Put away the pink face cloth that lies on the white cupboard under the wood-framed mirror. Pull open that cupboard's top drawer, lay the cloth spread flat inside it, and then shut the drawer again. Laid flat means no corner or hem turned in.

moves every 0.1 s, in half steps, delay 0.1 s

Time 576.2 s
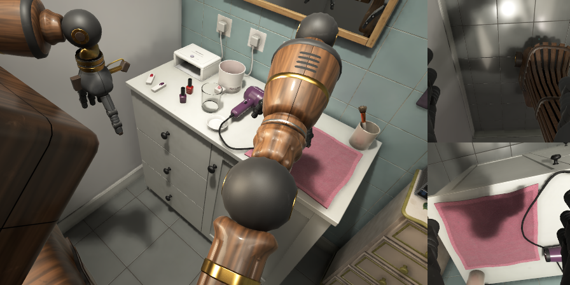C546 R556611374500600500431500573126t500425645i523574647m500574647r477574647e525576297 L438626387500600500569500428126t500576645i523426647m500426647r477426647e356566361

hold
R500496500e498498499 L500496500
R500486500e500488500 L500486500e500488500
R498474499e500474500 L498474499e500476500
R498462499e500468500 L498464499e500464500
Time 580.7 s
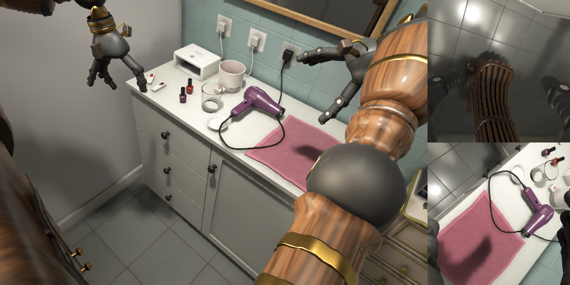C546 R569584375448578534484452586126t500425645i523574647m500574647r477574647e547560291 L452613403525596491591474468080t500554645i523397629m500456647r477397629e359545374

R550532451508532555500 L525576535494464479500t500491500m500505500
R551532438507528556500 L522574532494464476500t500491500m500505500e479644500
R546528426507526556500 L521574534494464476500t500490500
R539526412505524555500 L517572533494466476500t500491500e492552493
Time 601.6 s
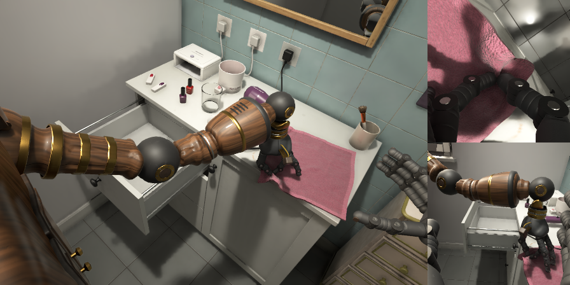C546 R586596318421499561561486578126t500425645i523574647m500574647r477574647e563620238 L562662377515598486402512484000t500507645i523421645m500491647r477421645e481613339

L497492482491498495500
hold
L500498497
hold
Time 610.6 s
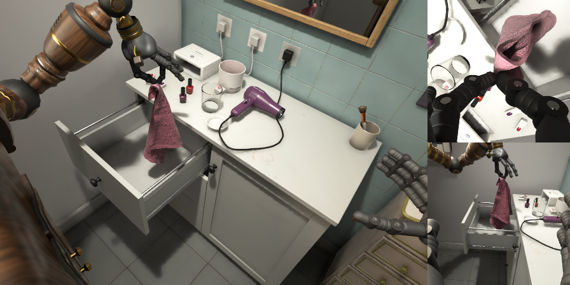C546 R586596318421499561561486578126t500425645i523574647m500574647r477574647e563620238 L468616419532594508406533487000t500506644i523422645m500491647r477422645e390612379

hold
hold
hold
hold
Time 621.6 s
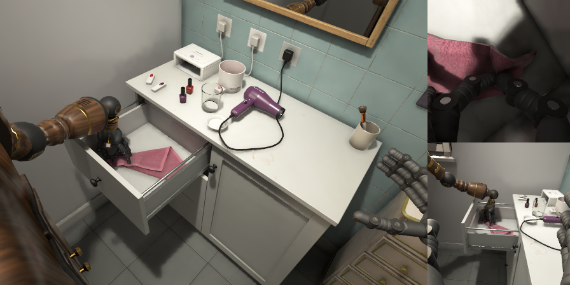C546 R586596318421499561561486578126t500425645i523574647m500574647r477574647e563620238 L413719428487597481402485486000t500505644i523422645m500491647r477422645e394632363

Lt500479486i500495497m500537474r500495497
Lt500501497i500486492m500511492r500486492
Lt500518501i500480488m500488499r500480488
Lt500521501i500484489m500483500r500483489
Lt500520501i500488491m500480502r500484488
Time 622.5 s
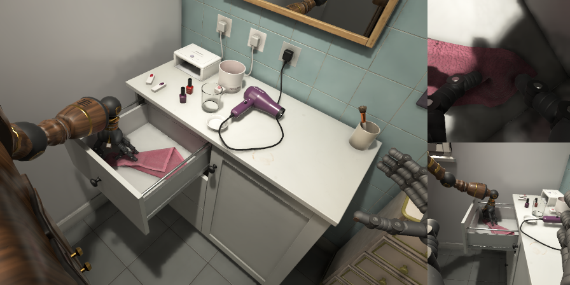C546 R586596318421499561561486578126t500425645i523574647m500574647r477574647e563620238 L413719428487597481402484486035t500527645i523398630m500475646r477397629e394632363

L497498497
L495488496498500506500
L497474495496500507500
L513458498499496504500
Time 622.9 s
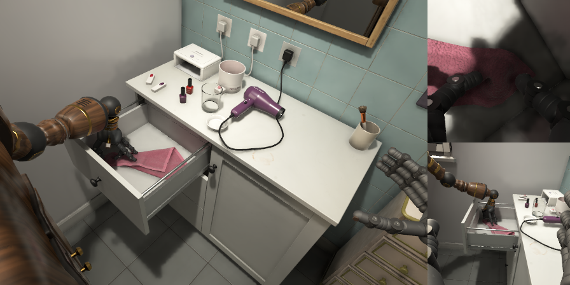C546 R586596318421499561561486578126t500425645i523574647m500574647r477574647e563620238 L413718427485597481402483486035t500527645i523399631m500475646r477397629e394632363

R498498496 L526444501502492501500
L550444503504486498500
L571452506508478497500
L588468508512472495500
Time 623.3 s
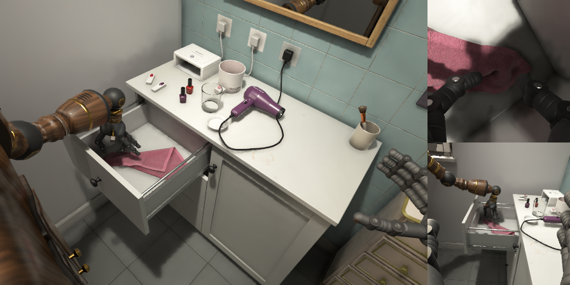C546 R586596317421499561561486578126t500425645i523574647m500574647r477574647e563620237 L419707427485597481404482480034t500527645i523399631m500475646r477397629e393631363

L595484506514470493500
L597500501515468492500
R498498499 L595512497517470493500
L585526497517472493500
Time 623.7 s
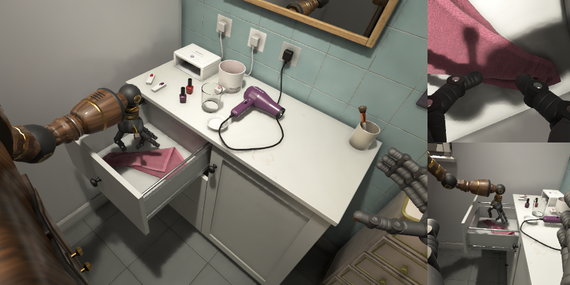C546 R586596318421499561561486578126t500425645i523574647m500574647r477574647e563620238 L439703429493599488410489458034t500527645i523399631m500475646r477397629e401634362

L575538496514476493500
R500500497 L554548496511484494500
L532552496507490495500
L513548498
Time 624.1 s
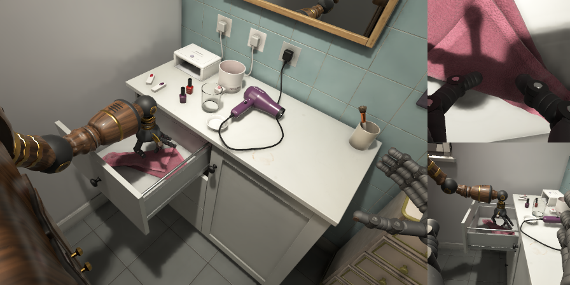C546 R586596318421499561561486578126t500425645i523574647m500574647r477574647e563620238 L456711429499600498419498442034t500527645i523399631m500475646r477397629e411638358

R497498500 L503542497
L498534499503500500500
L500526500
L503514500
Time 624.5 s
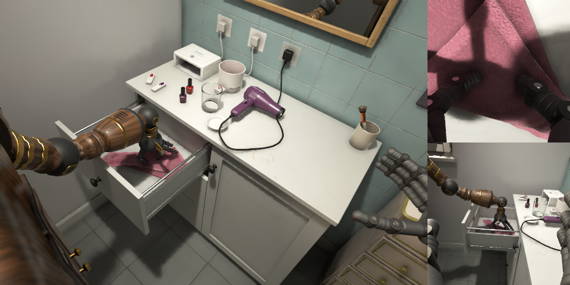C546 R586596318421499561561486578126t500425645i523574647m500574647r477574647e563620238 L457721428500600499420499440034t500527645i523399631m500475646r477397629e416638358

hold
hold
Lt500499499m500498501
Lt500496499i500499499m500501501
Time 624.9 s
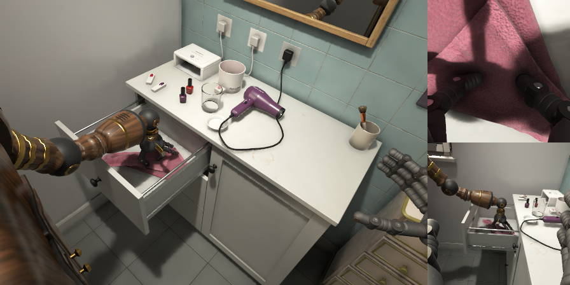C546 R586596317421499561561486578126t500425645i523574647m500574647r477574647e563620238 L457722428499600500420500440033t500527645i523399631m500476646r477397629e417638358

Lt500494500m500503501
Lt500496500m500503501
Lt500496500i500498498m500504500
R497498503 L497504497t500495500m500505500
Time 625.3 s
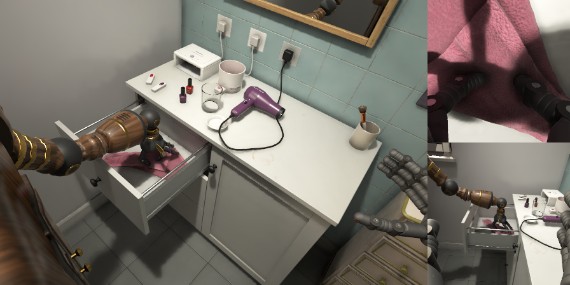C546 R586596317421499561561486578126t500425645i523574647m500574647r477574647e563620237 L458722428499600500420500440028t500524645i523400631m500479646r477397629e417638358

R498500506 L496504499
R499500504 Lt500495500m500504500
Lt500495500m500504500
Lt500495500m500504500
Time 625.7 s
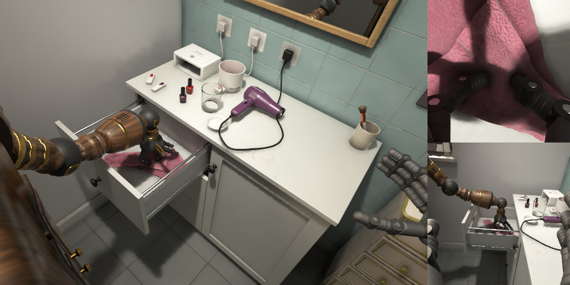C546 R586596318421499561561486578126t500425645i523574647m500574647r477574647e563620238 L457722428500600500420500440020t500521645i523400632m500482646r477397629e416638358

Lt500495500m500505500
Lt500495500m500505500
Lt500495500m500505500
Lt500494500m500506500
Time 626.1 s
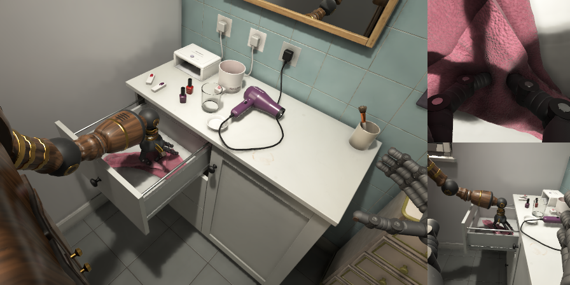C546 R586596318421499561561486578126t500425645i523574647m500574647r477574647e563620238 L457722428500600500420500440014t500517645i523400632m500485647r477397629e416638358

Lt500499499
Lt500493497m500510496
Lt500480491i500501500m500529485r500503503
L500504497t500469483i500503503m500542471r500506505
Lt500467480i500505504m500544466r500507506
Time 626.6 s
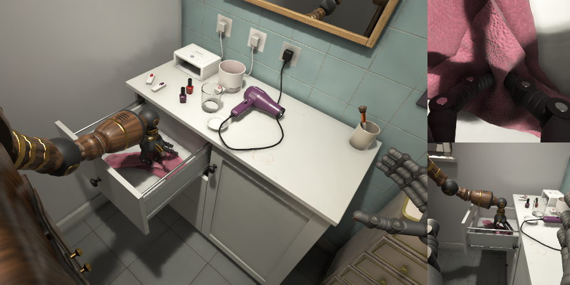C546 R586596318421499561561486578126t500425645i523574647m500574647r477574647e563620238 L457722429500600500420500440005t500513644i523402633m500490646r477398630e416638358

L500504497i500505504r500506505
Li500505504r500506505
Li500505504m500543467r500507505
hold
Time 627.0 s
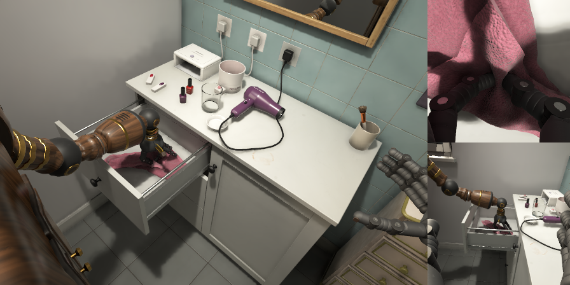C546 R586596318421499561561486578126t500425645i523574647m500574647r477574647e563620238 L457722428500600500420500440004t500512644i523408638m500490646r477406637e416638358

hold
L497504497t500470481r500504502
L498504499r500504502
L501504498r500504502
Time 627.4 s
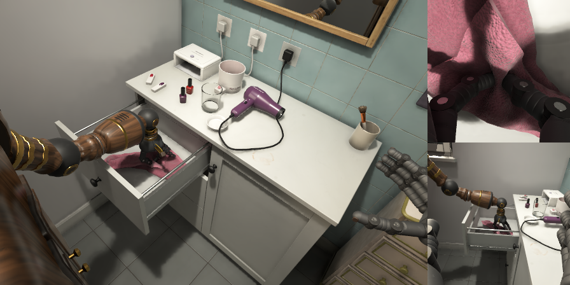C546 R586596317421499561561486578126t500425645i523574647m500574647r477574647e563620238 L457722428500600500420500440004t500511644i523412641m500490646r477412640e416638357

Li500499499r500505503
Lr500505503
Li500499499
Lr500502501
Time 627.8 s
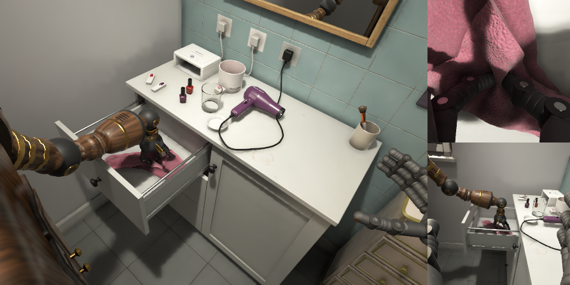C546 R586596317421499561561486578126t500425645i523574647m500574647r477574647e563620238 L457722428500600500420500440004t500512644i523414642m500490646r477418643e416638357

L498504499
hold
L498500496496502499500r500501500
L498494490491504498500
L499486483487506497500r500501500
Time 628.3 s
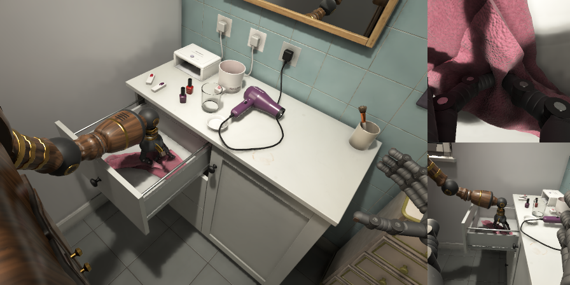C546 R586596318421499561561486578126t500425645i523574647m500574647r477574647e563620238 L457722428500600498419499441004t500512644i523416643m500490646r477420644e416638358

L499480480484510497500r500502501
L498474477481512497500r500502501
L498472475480514496500r500502501
L499474473478516494500
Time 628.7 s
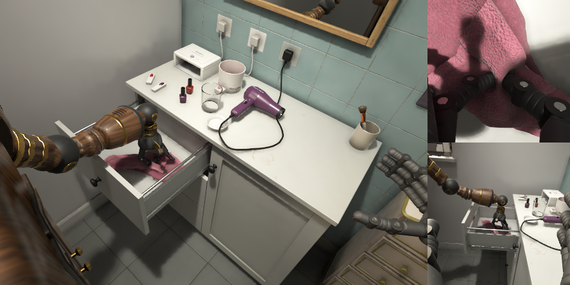C546 R586596318421499561561486578126t500425645i523574647m500574647r477574647e563620238 L457717423502599486415494447003t500512644i523416643m500490646r477421645e415637359

R500500500 L501476472478518494500
R498498499 L498480477484514497500
L498490487
L497498497
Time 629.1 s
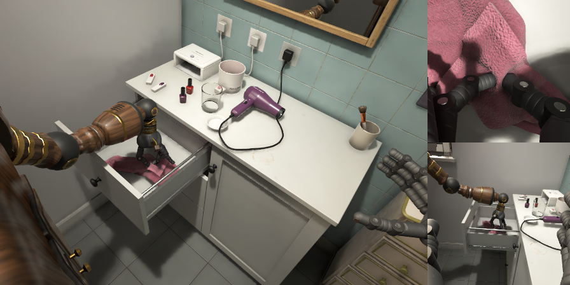C546 R586596317421499561561486578126t500425645i523574647m500574647r477574647e563620237 L457713418503596473410491458003t500512644i523416643m500491645r477422645e415636361

L497502500498500499500
L499500502
hold
hold
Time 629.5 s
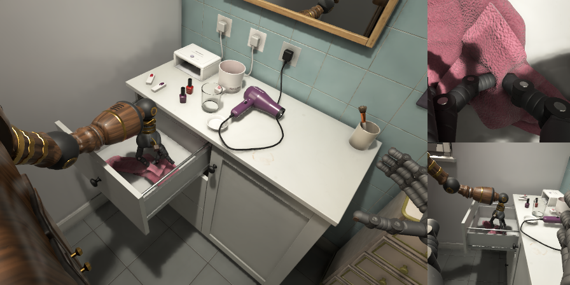C546 R586596318421499561561486578126t500425645i523574647m500574647r477574647e563620238 L457713418503596473410491458003t500512644i523416643m500491645r477422645e414636361

R500500500
L501500498
hold
hold
L500498500
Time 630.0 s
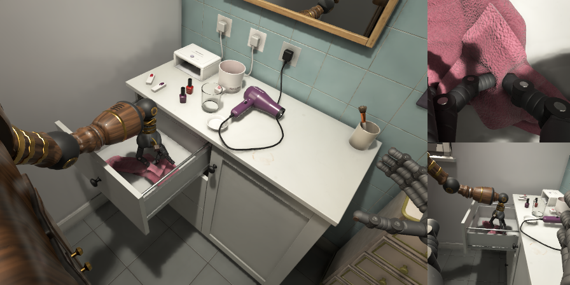C546 R586596318421499561561486578126t500425645i523574647m500574647r477574647e563620238 L457713418503596473410491458003t500512644i523416643m500491645r477422645e415636361

R497498497 L498498499
R498498496 L498498499
L501500498
L504500501
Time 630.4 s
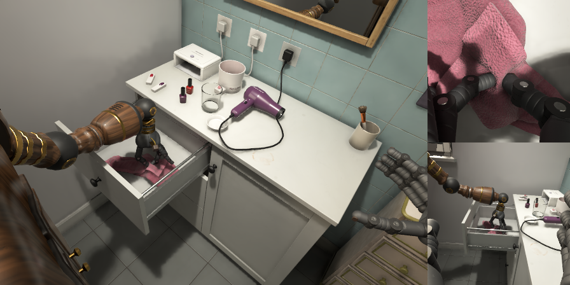C546 R586596318421499561561486578126t500425645i523574647m500574647r477574647e563620238 L456713417503596473410491458003t500512644i523416643m500491645r477422645e414636361

hold
hold
R498498499
hold
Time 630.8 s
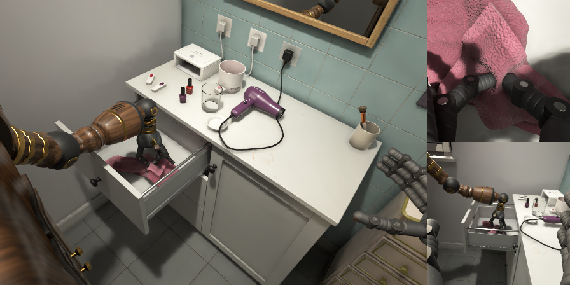C546 R586596318421499561561486578126t500425645i523574647m500574647r477574647e563620238 L457713418503596473410491458003t500512644i523416643m500491645r477422645e415636361

hold
R499500502 L497504503503496503500
L496510507506492502500
L498514511509490502500
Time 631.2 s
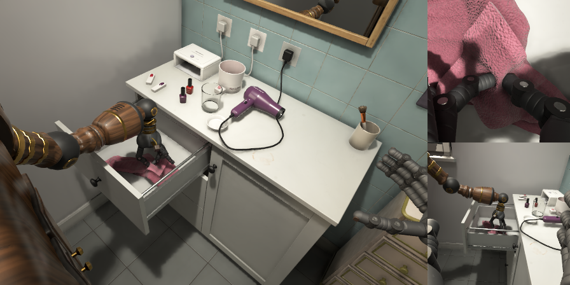C546 R586596318421499561561486578126t500425645i523574647m500574647r477574647e563620238 L457714418503597474411491456003t500512644i523416643m500491645r477422645e415636361

L498516514511486502500
R498498499 L497518519513484503500
L495520524513482503500
R500500503 L494516532513482503500
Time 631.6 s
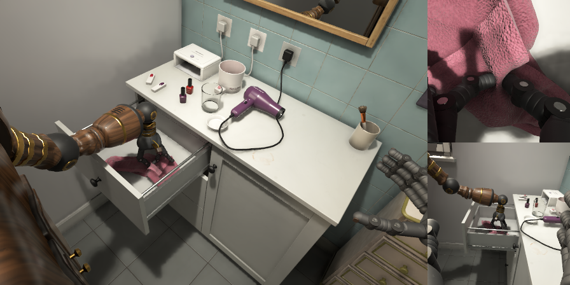C546 R586596317421499561561486578126t500425645i523574647m500574647r477574647e563620237 L456718422503598483416493446003t500511644i523416643m500490645r477422645e415637360

L490510536513482503500
L490506539513484503500
L490506539512484505500
L493504536510486504500
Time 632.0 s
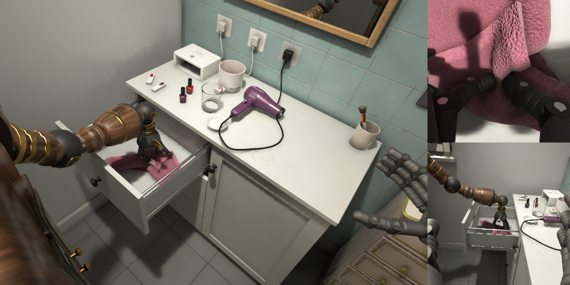C546 R586596318421499561561486578126t500425645i523574647m500574647r477574647e563620238 L454720430502600492424497435003t500511644i523416643m500490645r477422645e416635362

L492504530509488502500
R501498498 L495504524509490502500
L497504519506492502500
L498502511
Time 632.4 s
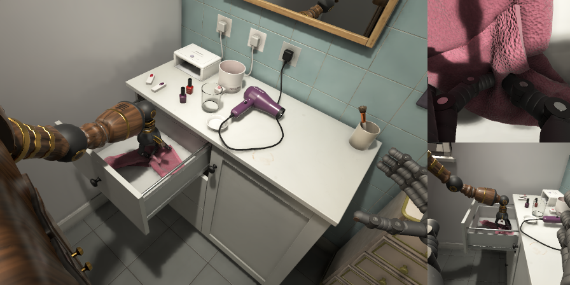C546 R586596318421499561561486578126t500425645i523574647m500574647r477574647e563620238 L453721437501600498430499429003t500511644i523416643m500490645r477422645e419633365

L496500502503498500500
R500500500 L500500500
R500500500 L503502500500500500500
hold
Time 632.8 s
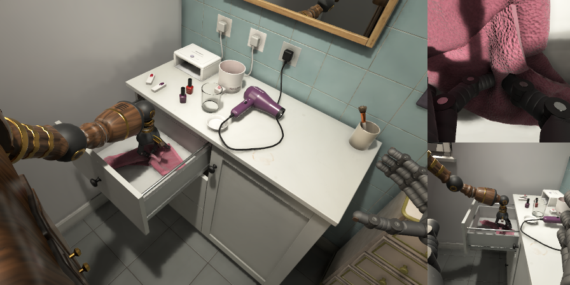C546 R586596318421499561561486578126t500425645i523574647m500574647r477574647e563620238 L452721438500600500431500428003t500511644i523416643m500490645r477422645e419632365

R501500498 L503500500
hold
hold
Li500497498
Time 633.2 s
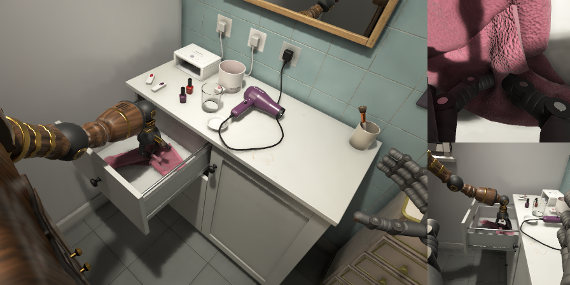C546 R586596317421499561561486578126t500425645i523574647m500574647r477574647e563620237 L453721438500600499431500428003t500511644i523416643m500490645r477422645e420632365

Lt500476486i500493496m500536475r500497498
R497500503 L497500500t500494495i500486490m500514491r500487492
R497500500 Lt500512500i500487491m500490500r500482489
R498498499 Lt500516501i500485488m500483501r500483489
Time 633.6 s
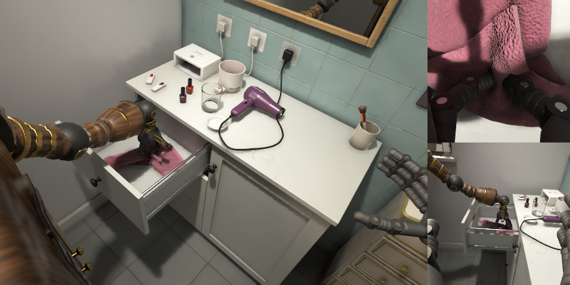C546 R586596318421499561561486578126t500425645i523574647m500574647r477574647e563620237 L453721438500600499430500428005t500513643i523409639m500490645r477415641e420632365

L498500499t500517502i500490492m500481502
L497500500t500515501m500488501r500493495
R499500502 Lt500511501m500493501r500495496
R497498500 Lm500496501r500496497
